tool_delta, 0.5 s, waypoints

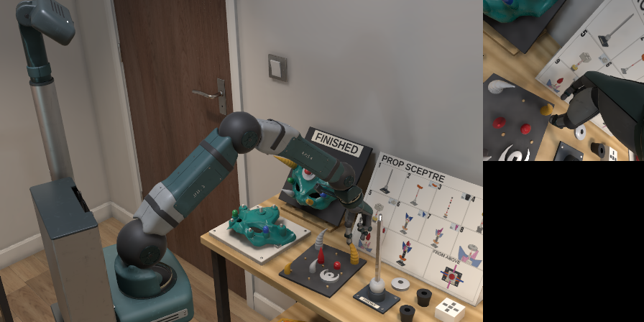R 269 1037 1501, -13 97 -19, 78 22 58, 25, tips 15 19 125, 16 74 125, 6 44 74. Base. Camera 1906, -3 46 89, 100 6 0

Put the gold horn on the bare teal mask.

R502505552500500500493t501506500i500494500m500500500 B500500500
